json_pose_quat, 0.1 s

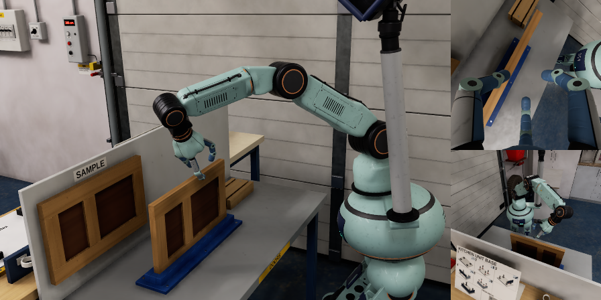R 492 203 302, -16 -54 -83, -96 29 0, 60, tips 0 -38 147, 33 19 146, -33 19 147. Base. Camera 135 1544 839, 19 -92 -33, -98 -19 -4
{"arm": {"position": [0.492, 0.203, 0.302], "rotation": [0.234, 0.568, -0.769, 0.176], "gripper": 0.060, "thumb": [0.000, -0.038, 0.147], "index": [0.033, 0.019, 0.146], "middle": [-0.033, 0.019, 0.147]}, "base": [0.000, 0.000, 0.000]}

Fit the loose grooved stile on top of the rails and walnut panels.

{"arm": {"position": [0.466, 0.204, 0.323], "rotation": [0.236, 0.568, -0.769, 0.175], "index": [0.033, 0.019, 0.147]}}
